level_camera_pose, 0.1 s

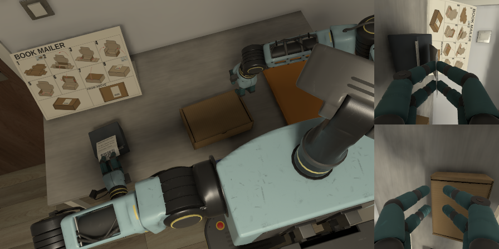R 112 928 604, -9 97 25, 33 26 -91, 19, tips 18 -18 131, 19 18 131, -19 17 131, -19 -18 131. L -356 971 353, -38 21 90, -9 -98 19, 0, tips 18 4 130, 19 -5 131, -19 -4 130, -19 5 130. Base. Camera 1977, -8 90 44, 100 9 0
R528732401491597525533526409019t500500500i500500500m500500500r500500500 L411743338462521590491402519000t500500500i500500500m500500500r500500500 B500500500

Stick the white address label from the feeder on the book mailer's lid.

L411741338462521590492402519000t500470478i500541463m500540463r500462466
